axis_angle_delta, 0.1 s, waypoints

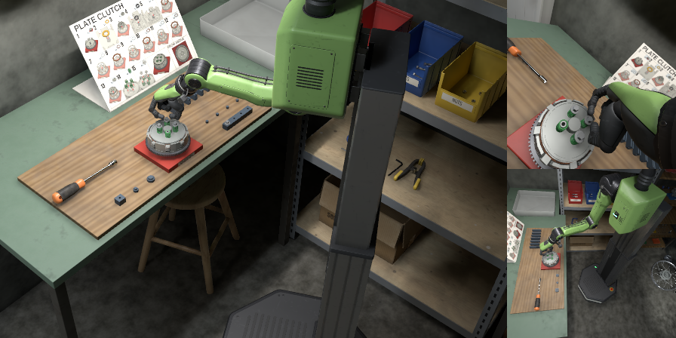R 488 -249 965, -1 0 -100, 96 -27 -1, 1, tips 11 35 106, 26 58 108, 7 44 70, -10 42 62. Base. Camera -66 1304 2317, 13 -71 -69, -98 -21 4

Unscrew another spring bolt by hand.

position: 0.1 0.0 0.1; rotation: -0.59 -0.80 -0.07 0.1; gripper: 0.0; thumb: 0.8 0.3 -0.2; index: -0.7 -0.5 -0.2; middle: 0.0 0.0 -0.1; ring: 0.0 0.0 -0.1
